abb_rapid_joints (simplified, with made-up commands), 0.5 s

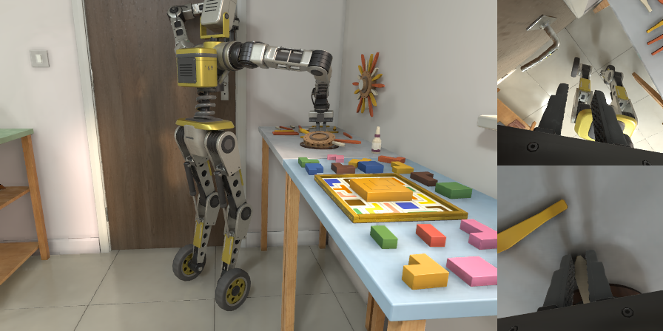R joints 72 74 -100 105 -107 60 8, 394 -370 852, 11 0 -99, 47 -88 5, 15. L joints -13 139 50 103 -36 99 -134, 321 211 1299, 0 0 -100, 0 -100 0, 28. Torso joints 465. Base. Camera -1053 -1295 1145, 69 68 -26, 70 -71 0
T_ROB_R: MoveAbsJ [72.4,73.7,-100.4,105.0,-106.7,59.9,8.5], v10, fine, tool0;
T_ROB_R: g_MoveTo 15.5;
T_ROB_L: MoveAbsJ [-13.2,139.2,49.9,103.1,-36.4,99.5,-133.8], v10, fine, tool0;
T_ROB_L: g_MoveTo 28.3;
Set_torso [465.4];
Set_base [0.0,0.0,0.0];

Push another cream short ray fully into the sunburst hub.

T_ROB_R: MoveAbsJ [71.1,77.7,-101.0,107.6,-107.6,59.4,7.9], v60, fine, tool0;
T_ROB_R: g_MoveTo 0.0;
T_ROB_L: MoveAbsJ [-13.3,139.4,50.0,102.8,-36.3,99.5,-133.9], v10, fine, tool0;
Set_base [-0.3,-0.2,0.0];
